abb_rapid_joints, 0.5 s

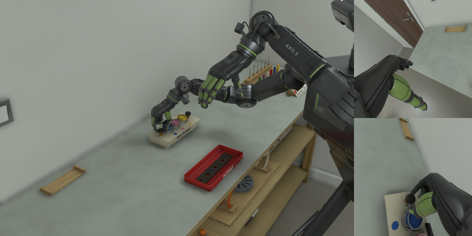R joints 29 45 -2 76 44 -70 -6, 551 -496 73, -1 -2 -100, 100 -6 -1, 13, tips 15 28 124, 15 67 126, 6 44 74, -10 40 66, -21 39 60. L joints 114 18 -75 81 76 -99 59, 533 43 451, 0 0 -100, -100 0 0, 96, tips 15 12 123, 21 -106 124, 4 -106 125, -13 -107 122, -28 -104 102. Torso joints 449. Base. Camera 965 908 885, -29 -84 -46, -95 33 0
T_ROB_R: MoveAbsJ [28.8,45.0,-2.2,75.9,44.5,-70.3,-6.0], vmax, fine, tool0;
T_ROB_R: g_MoveTo 12.7;
T_ROB_R: Set_thumb [14.9,27.7,124.1];
T_ROB_R: Set_index [15.1,67.1,125.6];
T_ROB_R: Set_middle [6.4,43.6,73.8];
T_ROB_R: Set_ring [-10.4,39.9,65.7];
T_ROB_R: Set_little [-21.3,38.9,59.7];
T_ROB_L: MoveAbsJ [114.0,18.4,-74.6,80.5,75.8,-98.7,59.4], vmax, fine, tool0;
T_ROB_L: g_MoveTo 96.0;
T_ROB_L: Set_thumb [15.1,12.0,123.1];
T_ROB_L: Set_index [21.1,-105.7,124.2];
T_ROB_L: Set_middle [4.0,-106.2,125.3];
T_ROB_L: Set_ring [-12.5,-106.9,121.5];
T_ROB_L: Set_little [-28.1,-104.4,102.2];
Set_torso [448.7];
Set_base [0.0,0.0,0.0];

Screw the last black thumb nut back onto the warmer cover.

T_ROB_R: MoveAbsJ [34.1,33.1,-5.6,78.7,2.0,-89.4,51.3], vmax, fine, tool0;
T_ROB_R: g_MoveTo 0.0;
T_ROB_R: Set_thumb [16.2,41.0,120.9];
T_ROB_R: Set_index [17.1,54.1,121.6];
T_ROB_R: Set_middle [6.5,43.7,68.2];
T_ROB_R: Set_ring [-10.3,40.0,60.3];
T_ROB_R: Set_little [-20.4,40.1,55.4];
